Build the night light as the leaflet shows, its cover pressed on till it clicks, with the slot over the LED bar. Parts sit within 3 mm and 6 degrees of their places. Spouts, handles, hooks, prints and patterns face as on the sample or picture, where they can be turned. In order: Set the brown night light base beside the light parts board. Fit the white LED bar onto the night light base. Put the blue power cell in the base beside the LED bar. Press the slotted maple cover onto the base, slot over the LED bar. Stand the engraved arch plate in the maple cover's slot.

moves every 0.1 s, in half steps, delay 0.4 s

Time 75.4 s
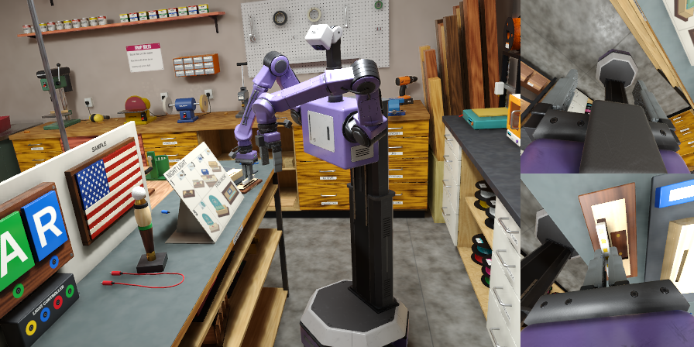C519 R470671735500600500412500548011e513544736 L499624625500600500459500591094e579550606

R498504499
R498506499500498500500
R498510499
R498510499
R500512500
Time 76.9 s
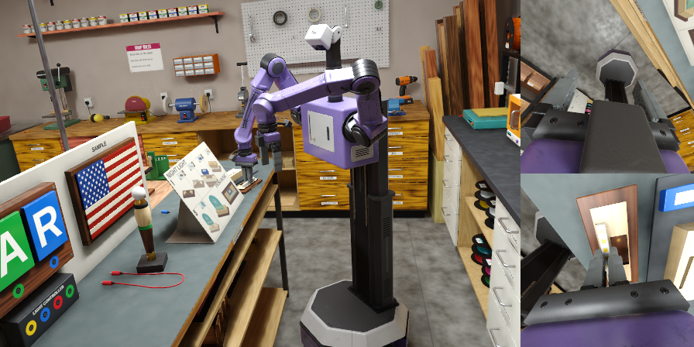C519 R470674734500600500412500547011e511545736 L499624625500600500459500591094e579550606

hold
R503500500
R502506501
R500510500
R500500500
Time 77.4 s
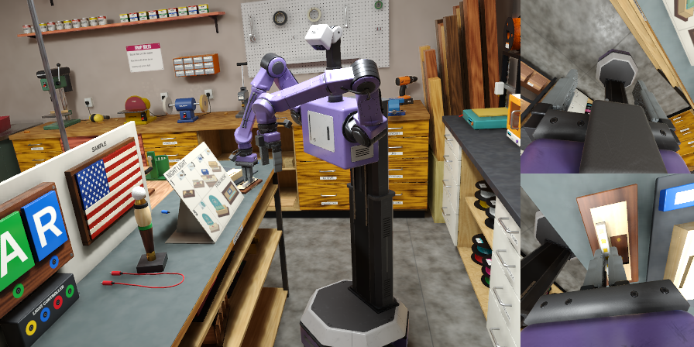C519 R470674734500600500412500547011e511545736 L499624625500600500459500591094e579550606

hold
hold
hold
hold
hold
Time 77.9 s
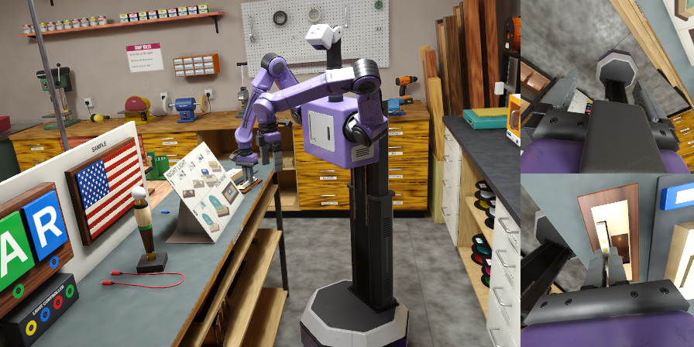C519 R471674734500600500412500547011e511545736 L499623625500600500459500591094e579550606

hold
R500498500
hold
R500502500
R500506500
R499510502
R499514502
R500500500
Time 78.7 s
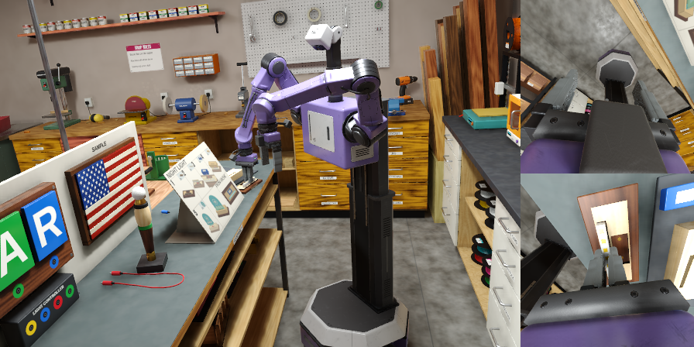C519 R471673734500600500412500547011e511545736 L499623625500600500459500591094e579550606

hold
hold
hold
hold
hold
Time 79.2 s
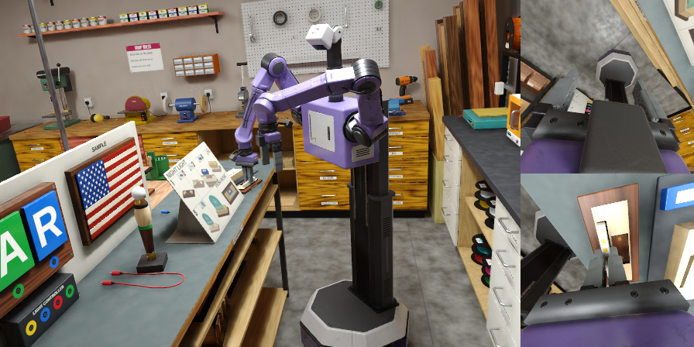C519 R471674734500600500412500547011e510545736 L499624625500600500459500591094e579550606

hold
R499502502
R499504502
hold
R500506500
R500506500
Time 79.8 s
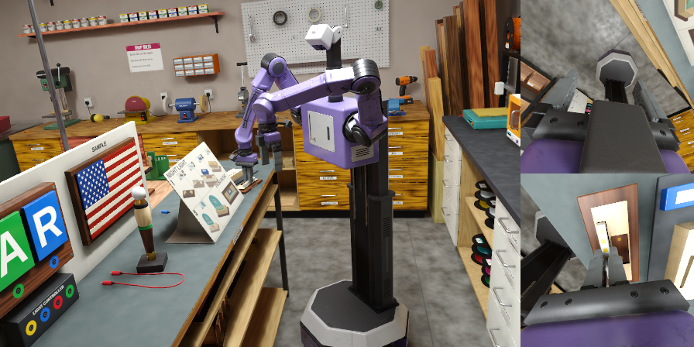C519 R471674734500600500412500547011e511545736 L499623625500600500459500591094e579550606

R500508500
hold
hold
hold
R500500500500500500510
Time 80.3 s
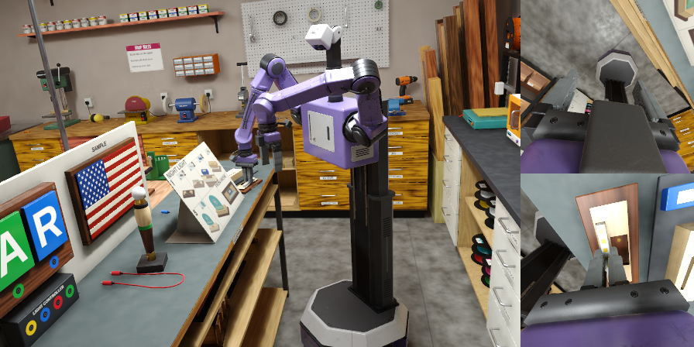C519 R470675735500600500412500547011e510546736 L499623625500600500459500591094e579550606

R500500500500500500509
hold
hold
hold
hold
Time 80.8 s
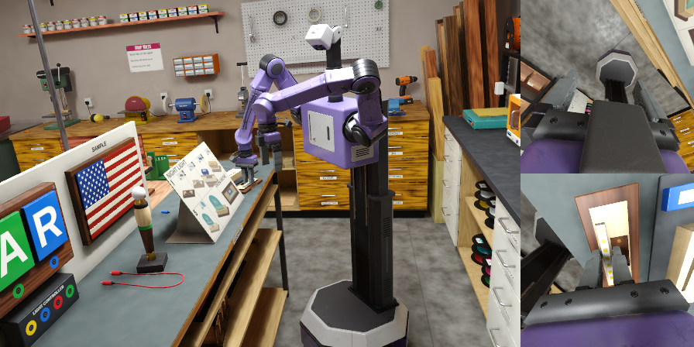C519 R470675735500600500412500547021e509546736 L499623625500600500459500591094e579550606

R500484500
R494468501
R469450501496500502500
R439444500492500504540
R405450502488500506540
R386466503487500507539
R382486505487500507500
R394500503488500506500
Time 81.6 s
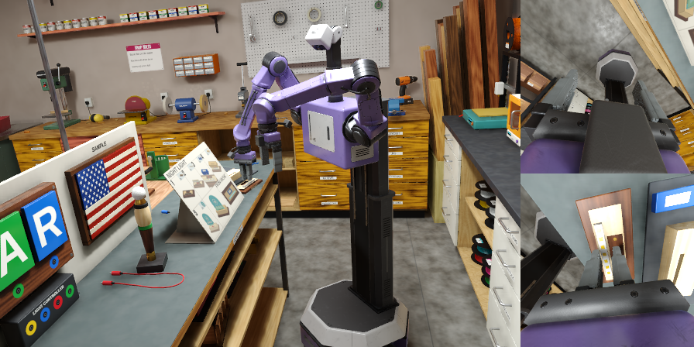C519 R467669735499600499412500547020e512544736 L499623625500600500459500591094e579550606

R425514502491500505500
R456522501
R483518499
hold
hold
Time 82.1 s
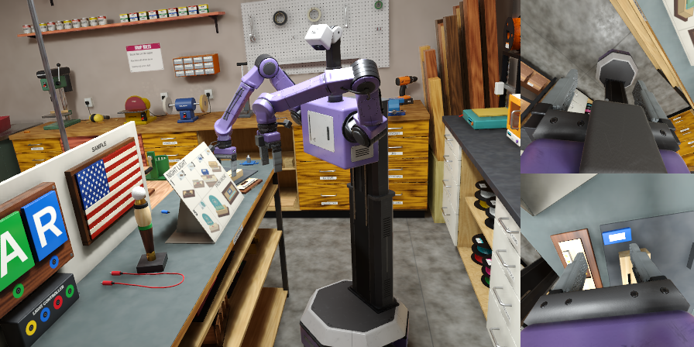C519 R444664735495599489412501547070e504546744 L499624625500600500459500591094e579550606

hold
hold
R500512500
R498524499
R498536496
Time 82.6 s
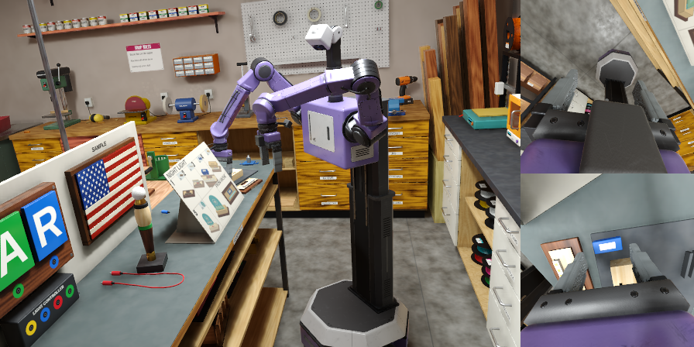C519 R440667735494599488412500547070e498549745 L499623625500600500459500591094e579550606

R497538495
R498536496
R500526497
R498514499
R500506500
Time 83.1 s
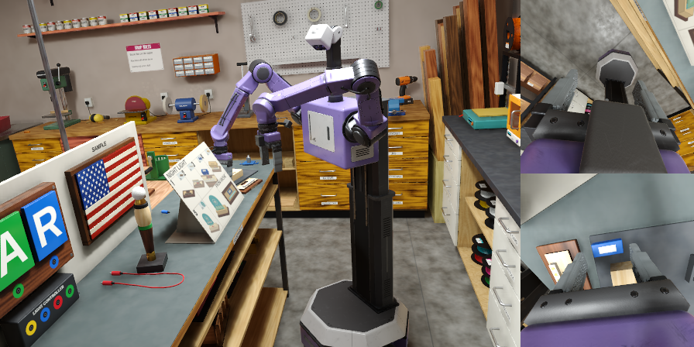C519 R440671735494599488412500547070e496551745 L499623625500600500459500591094e579550606

hold
hold
hold
R500500500500500500460
R500500500500500500460
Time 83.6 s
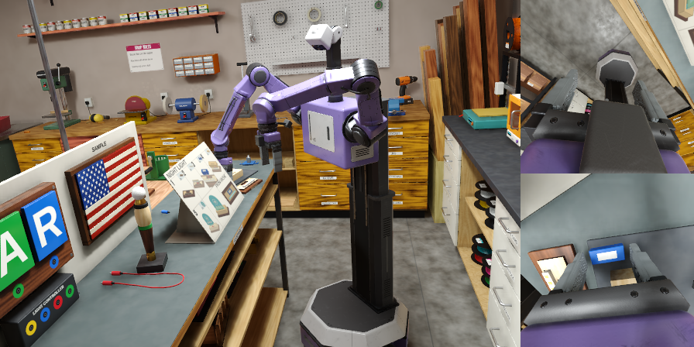C519 R439676734494599488412500547070e493554745 L499623625500600500459500591094e579550606

R500500500500500500460
R500500500500500500490
R500500500500500500490
R500500500500500500490
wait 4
R500484500
R500468500500496500500
R503454500500478500500
R510452500500456500500
R523460503500438500500
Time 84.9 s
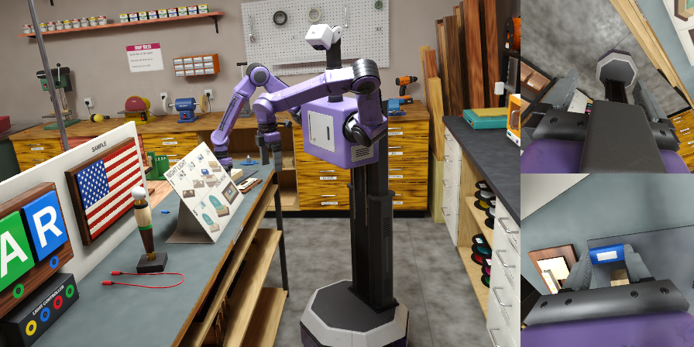C519 R439676734494599487412500547053e493554745 L499623625500600500459500591094e579550606

R535472504500430500500
R543486506500426500500
R549492505501424498500
R549496505501424498500
R549496505500426500500
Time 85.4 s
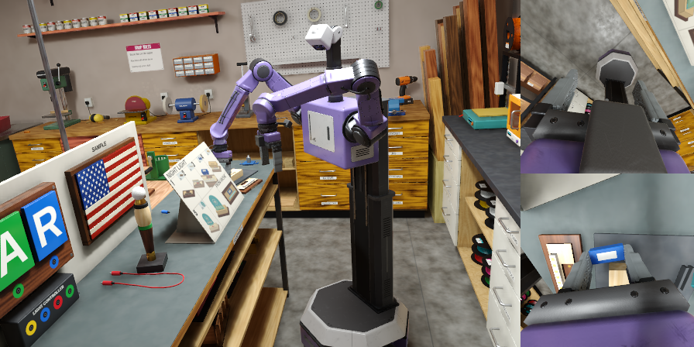C519 R441667734496599486404500527053e497549748 L499623625500600500459500591094e579550606

R551498507500426500500
R549498508500426500500
R549500508500426497500
R549502508500426497500e504496534
R545510507501432498500e498500529
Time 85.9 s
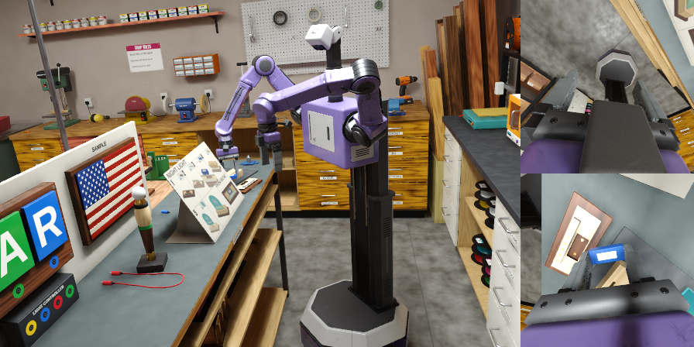C519 R451665736504599487405500469053e500545756 L499624625500600500459500591094e579550606

R538518507500440500500e492504519
R525528504500460500500
R512532501500480500500
R503524500
hold
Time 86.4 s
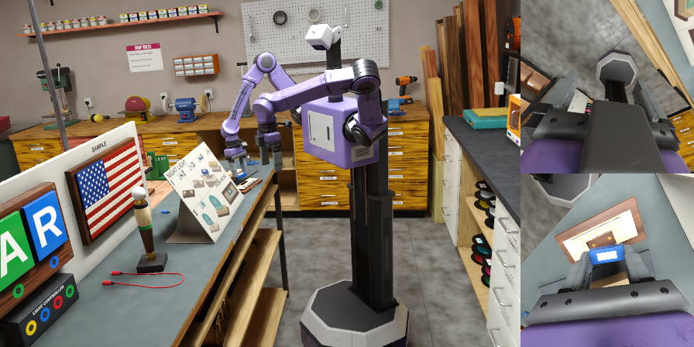C519 R462665737511599491438500422053e502544763 L499624625500600500459500591094e579550606

hold
hold
hold
hold
R498502499
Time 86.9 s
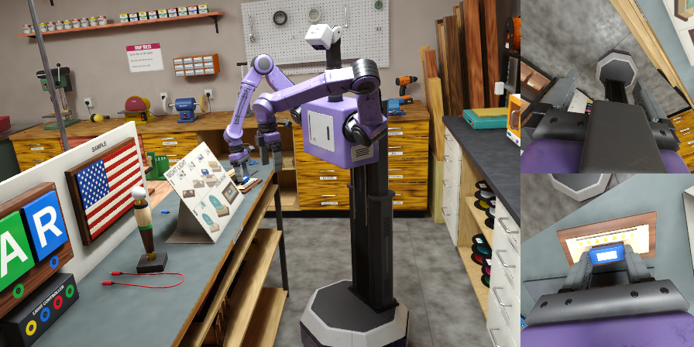C519 R465671738513599494453500412053e498546763 L499624625500600500459500591094e579550606

R500504497
R500508497
R498510499
R500510500
R500510500
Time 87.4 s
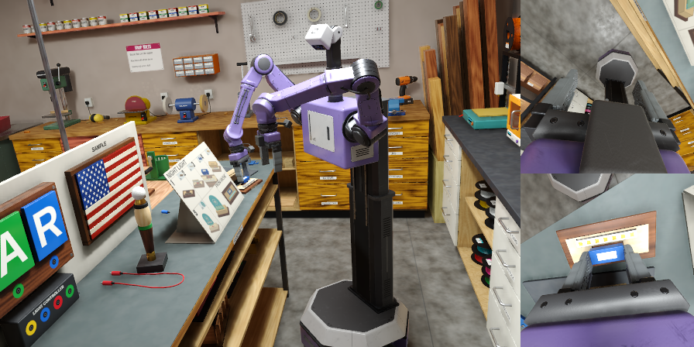C519 R465671738512599494452500412053e498546763 L499624625500600500459500591094e579550606

R500512500
R500512500
R500510500
R500500500
hold
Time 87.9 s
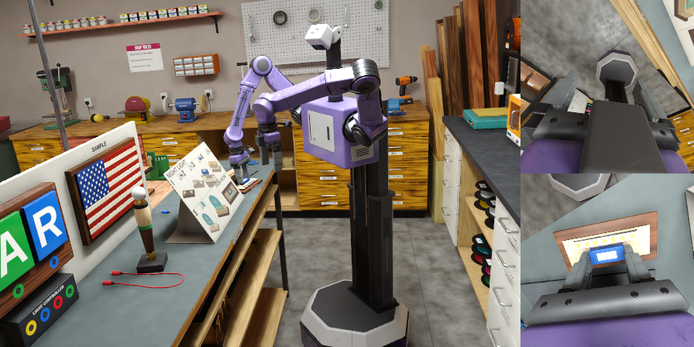C519 R465673737512599494453500412053e497547762 L499623625500600500459500591094e579550606

hold
hold
hold
hold
R500502500
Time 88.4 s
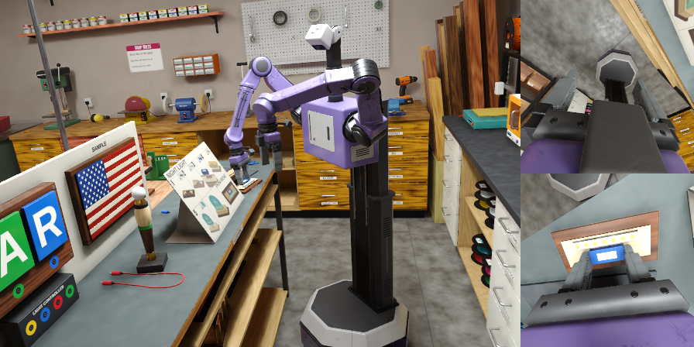C519 R465674737512599494453500412053e496548762 L499624625500600500459500591094e579550606

R500506500
R500512500
R500514500
R500514500
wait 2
R502520501
R502524501
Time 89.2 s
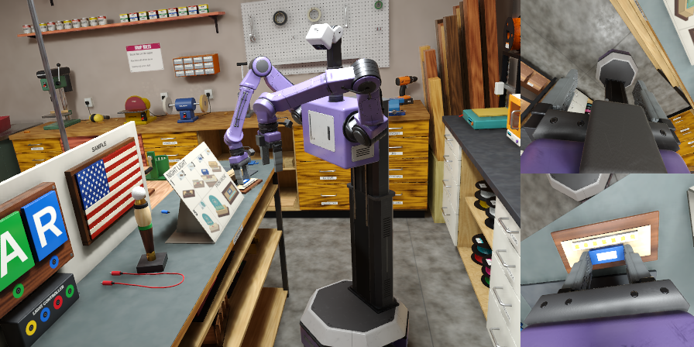C519 R465674737512599494452500412053e496548762 L500623625500600500459500591094e579549606

R502524501
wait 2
R502510501
R502500501500500500510
R502498501500500500509
hold
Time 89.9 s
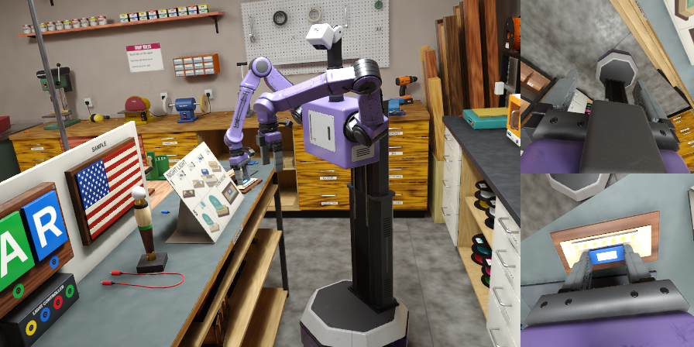C519 R465675737512599493452500412053e495548762 L500623625500600500459500591094e579549606

hold
hold
hold
hold
hold
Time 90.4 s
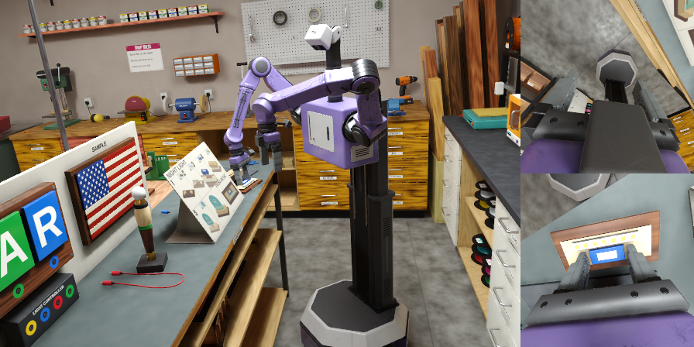C519 R465675737513599493452500412062e496548762 L499623625500600500459500591094e579550606

hold
R499484502500502500500
R498468503500508500500
R491460508502528501500
R486462515502548504512
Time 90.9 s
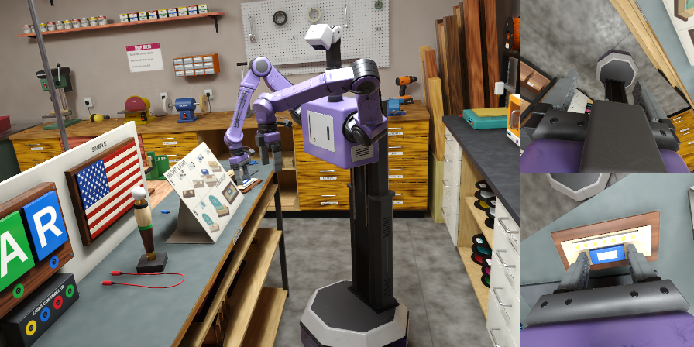C519 R465675737512599493452500412062e496548762 L499623625500600500459500591094e579550606

R479468524503564505500
R475474532505570504500
R472480536505572504500
R470484538506572502500
R469486539508572503500
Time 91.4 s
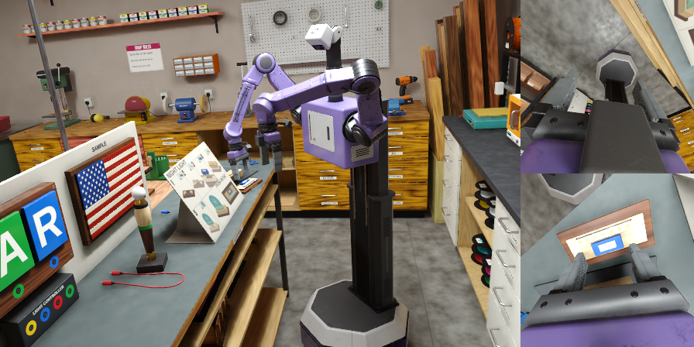C519 R464668739510599492436500423074e501544763 L499623625500600500459500591094e579550606

R469488539508572503500
R469490539506572502500
R471492541507572501500
R470494542507572501500
R471496541508570499500e488512473
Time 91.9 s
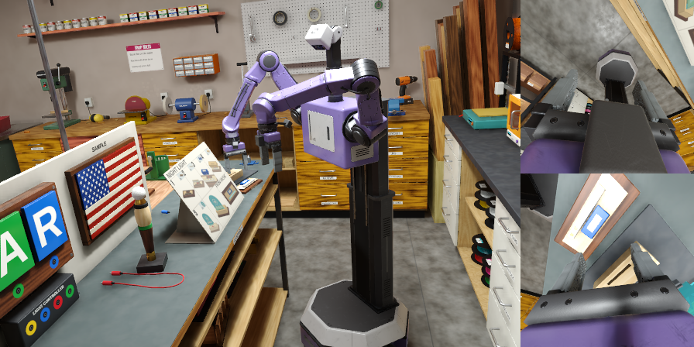C519 R457663748503600493405500469074e505541759 L499623625500600500459500591094e579550606

R472502539506568499500e484514478
R475508536506560499500e479518481
R479518530504542498500e475520486
R486522522503522500500
R493518512
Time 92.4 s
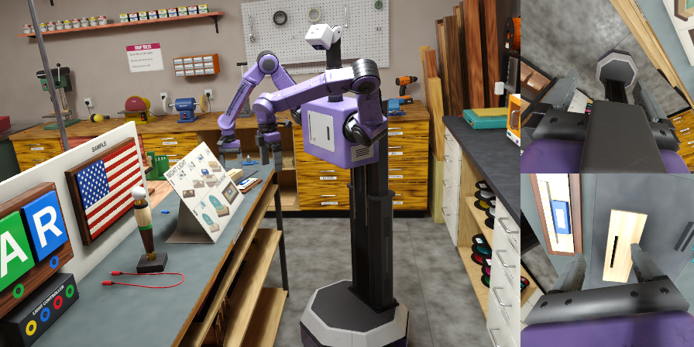C519 R450662757500600498403500525074e505543752 L499623625500600500459500591094e579549606

R498510506
R499502502500500500500
hold
hold
R498514499
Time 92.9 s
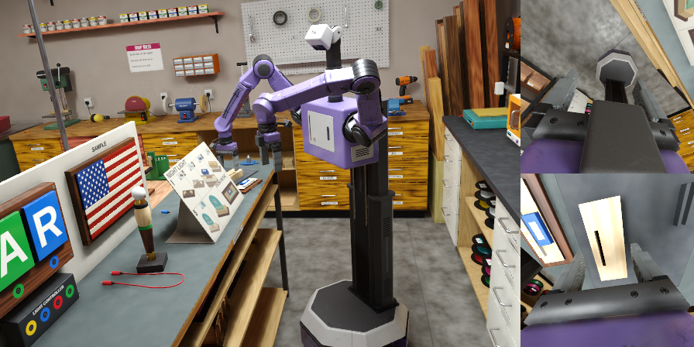C519 R447666762500600500412500548074e500547750 L499623625500600500459500591094e579550606

R498526499
R498542499
R498546499
R500542500
R500530500
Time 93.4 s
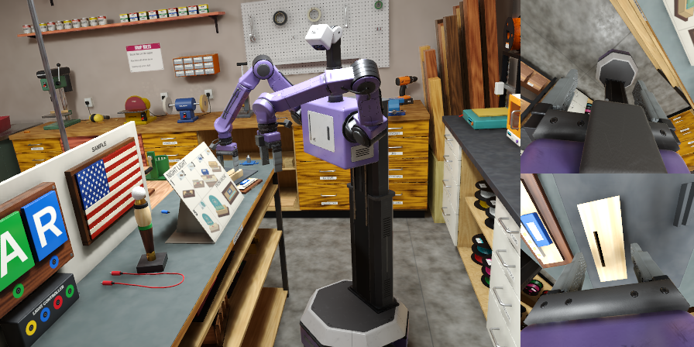C519 R447667762500600500412500548074e499547750 L499623625500600500459500591094e579550606

R500516500
hold
hold
hold
R502500501500500500460
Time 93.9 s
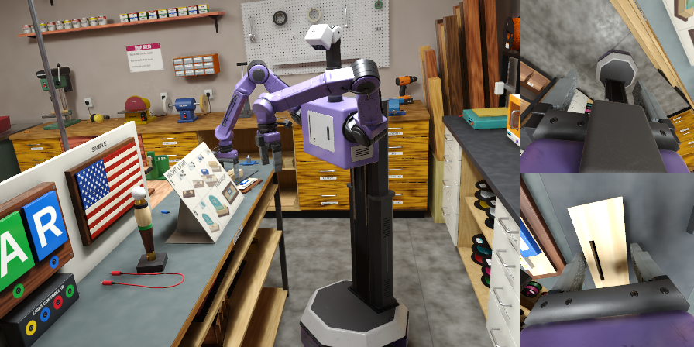C519 R446676762501600500412501548074e493552750 L499623625500600500459500591094e579550606

R502500501500500500460
R502500501500502500460
R500500500500502500490
R500500500500500500490
R500500500500500500490
hold
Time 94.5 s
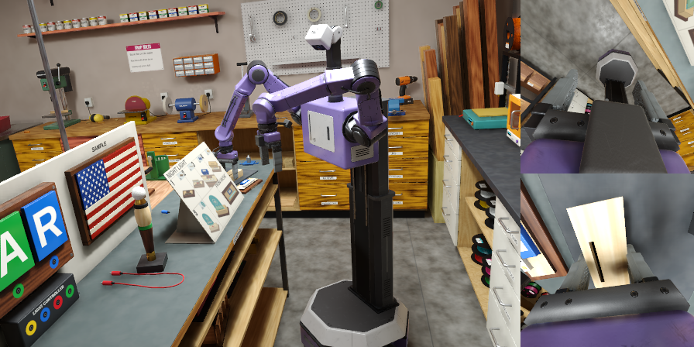C519 R446676762500600500412500548057e493552751 L499623625500600500459500591094e579550606

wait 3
R500486500
R502470497
R517452485
R537444468
R560454446500498500500
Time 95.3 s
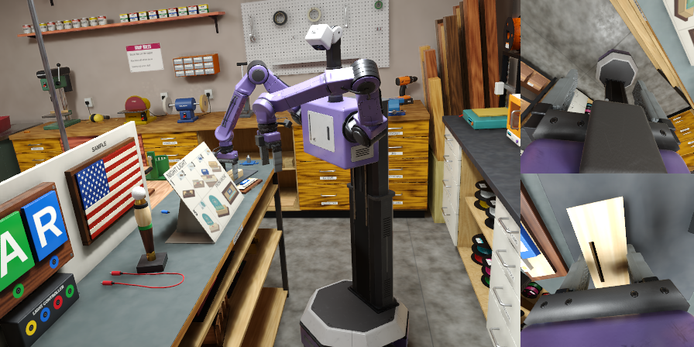C519 R446676762500600500413500549058e493552750 L499623625500600500459500591094e579550606

R577470431
R587486421500498500500
R587496421
R582504427
R573512435
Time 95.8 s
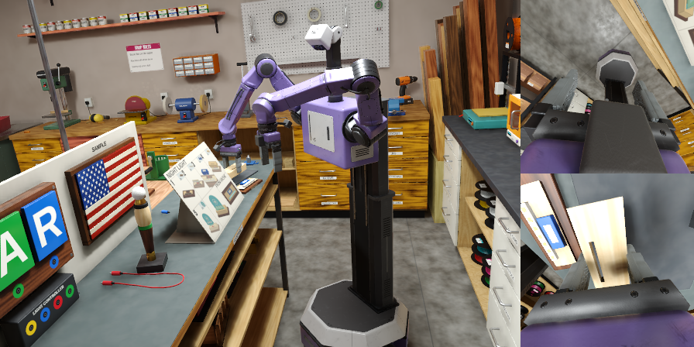C519 R453666755500600500412500548058e502546747 L499623625500600500459500591094e579550606

R553518455
R532522472
R513516487
hold
hold
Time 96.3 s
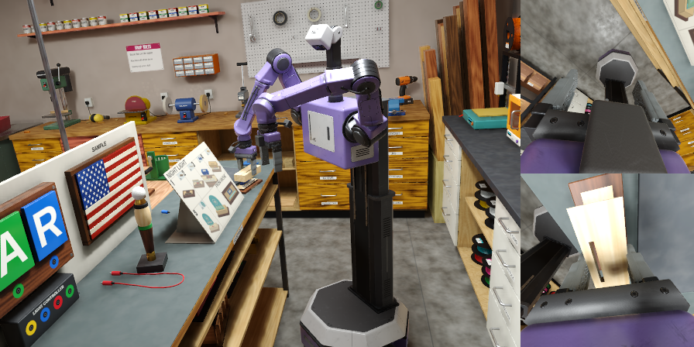C519 R471666739499600500412499548058e517541738 L499623625500600500459500591094e579550606

hold
hold
R486500499500498500500
R470502497
R461506498
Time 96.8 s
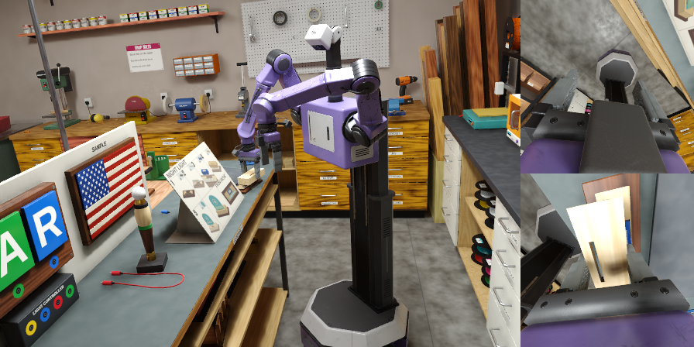C519 R474669737500600500412500548058e517542736 L499624625500600500459500591094e579550606

R467510497
R478512498
R491512498
R498508499
hold
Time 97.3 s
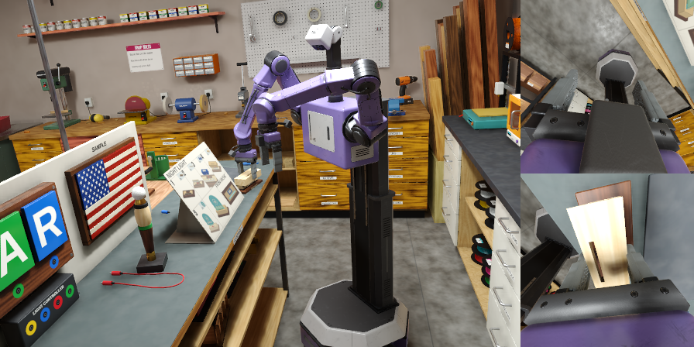C519 R469670736500600500412500547058e514543736 L499623625500600500459500591094e579550606

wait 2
R499500502
R499502502
R500504503
R502506501
R500506500
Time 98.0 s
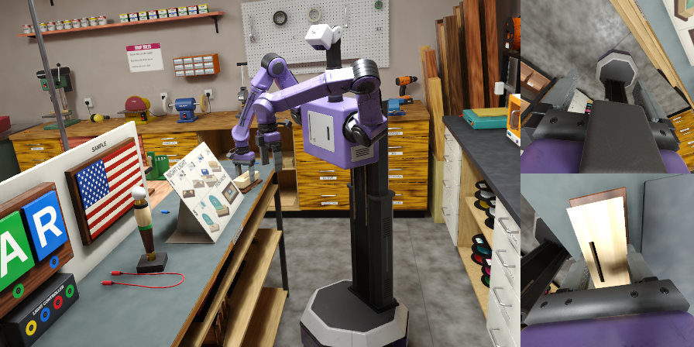C519 R467672736500600500412500547058e511545735 L499623625500600500459500591094e579550606

R501508498
R500508500
R502510501
R500508500
hold
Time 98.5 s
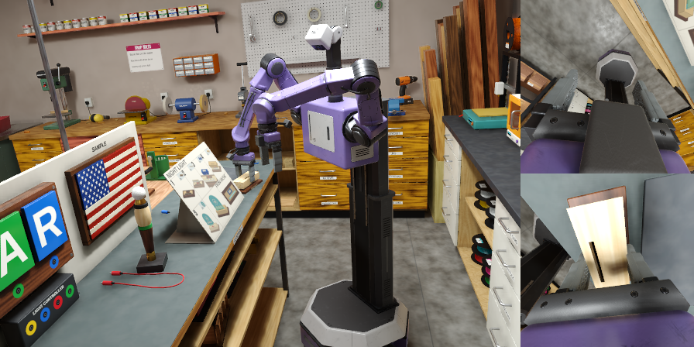C519 R467673736500600500412500547058e510545736 L499623625500600500459500591094e579550606

hold
hold
R500506500
R500512500
R500518500
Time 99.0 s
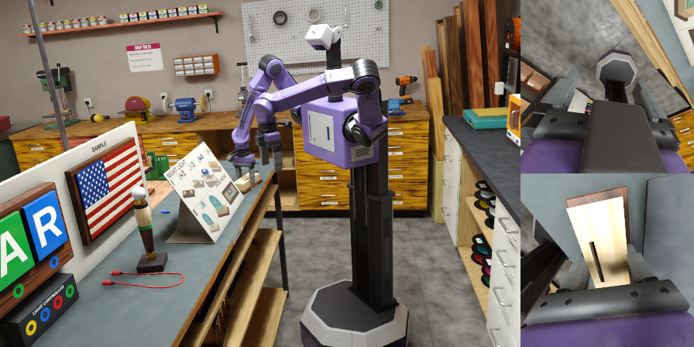C519 R467675736500600500412500547058e508546735 L499623625500600500459500591094e579550606

R500524500
hold
R500524500
hold
hold
R500516500
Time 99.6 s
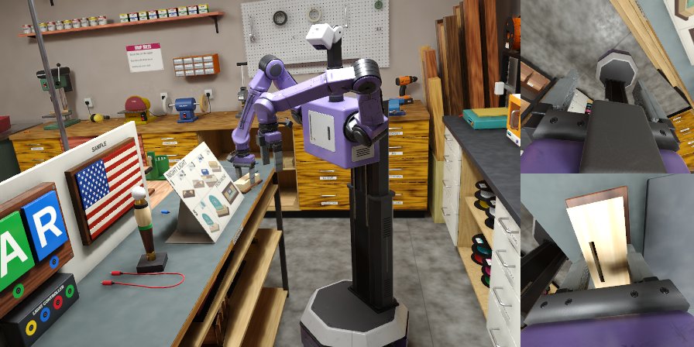C519 R467675736500600500412500547058e508547735 L500623625500600500459500591094e579550606

R500508500
R500500500
R500494500
R500492500
hold
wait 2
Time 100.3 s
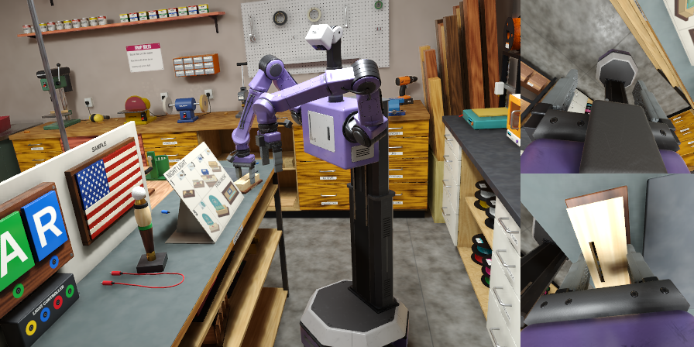C519 R467675736500600500412500547058e508547735 L499624625500600500459500591094e579550606

hold
R500502500
R500504500500498500510
R500504500500498500508
hold
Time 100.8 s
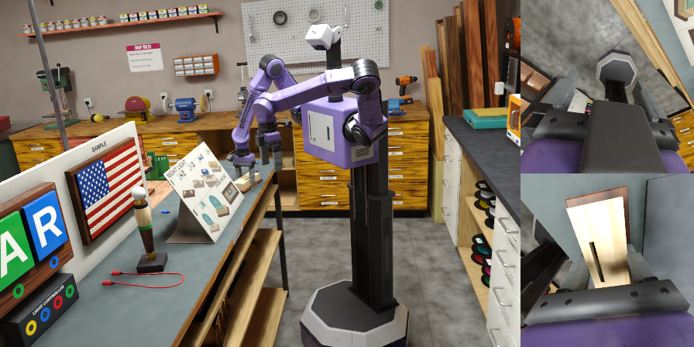C519 R467674736500600500412500547058e509546735 L499623625500600500459500591094e579550606

hold
hold
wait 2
R502486501
R502468501
R500440500
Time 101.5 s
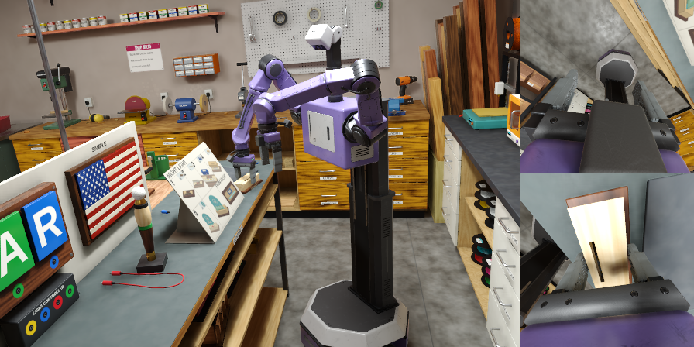C519 R467675736500600500411500546066e508547735 L499623625500600500459500591094e579550606

R501420498
R501406498e571462523
R502408501e567464532
R502428501e549474528
R499452502e535486514
R497476500
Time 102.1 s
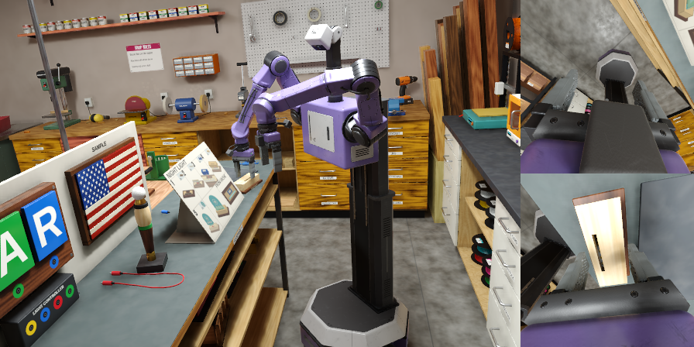C519 R467666736500600500411500546066e516542736 L499624625500600500459500591094e579550606

R498490499
hold
hold
hold
R489494511500500500460
